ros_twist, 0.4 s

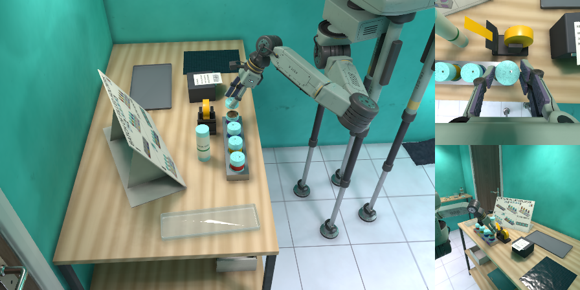R 619 -14 132, 46 -15 -87, -30 -95 0, 49. Base. Camera 1075 1052 1031, -25 -67 -70, -93 36 -2

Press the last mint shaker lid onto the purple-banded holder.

twist: {linear: {x: 0.008, y: 0.029, z: -0.047}, angular: {x: 0.00, y: 0.00, z: 0.00}}
gripper: {position: 0.039}
cmd_vel: {linear: {x: 0.000, y: 0.000}, angular: {z: 0.000}}
